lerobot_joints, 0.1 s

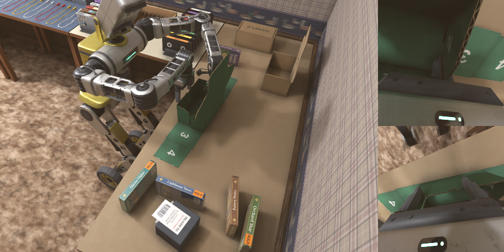R joints 99 7 -91 97 -80 89 -87, 360 49 109, -1 0 -100, 4 100 0, 100. L joints 95 42 -102 97 -89 80 -128, 468 185 33, 3 0 -100, 5 100 0, 3. Torso joints 296. Base. Camera 790 -851 1009, -26 61 -75, 90 44 4
{"right_j1.pos": 99.1, "right_j2.pos": 7.2, "right_j3.pos": -90.5, "right_j4.pos": 97.4, "right_j5.pos": -80.5, "right_j6.pos": 89.3, "right_j7.pos": -87.4, "right_grip.pos": 90, "left_j1.pos": 94.7, "left_j2.pos": 42.1, "left_j3.pos": -101.9, "left_j4.pos": 97.5, "left_j5.pos": -88.8, "left_j6.pos": 79.7, "left_j7.pos": -127.7, "left_grip.pos": 3, "t1.pos": 296.4, "forward.pos": 0.0, "left.pos": 0.0, "turn_left.pos": 0.0}

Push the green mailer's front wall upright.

{"right_j1.pos": 99.0, "right_j2.pos": 7.1, "right_j3.pos": -90.7, "right_j4.pos": 97.0, "right_j5.pos": -80.6, "right_j6.pos": 89.3, "right_j7.pos": -87.3, "right_grip.pos": 91, "left_j1.pos": 93.4, "left_j2.pos": 41.3, "left_j3.pos": -102.4, "left_j4.pos": 95.4, "left_j5.pos": -88.1, "left_j6.pos": 79.5, "left_j7.pos": -129.2, "left_grip.pos": 4, "t1.pos": 295.8, "forward.pos": 0.0, "left.pos": 0.0, "turn_left.pos": 0.0}
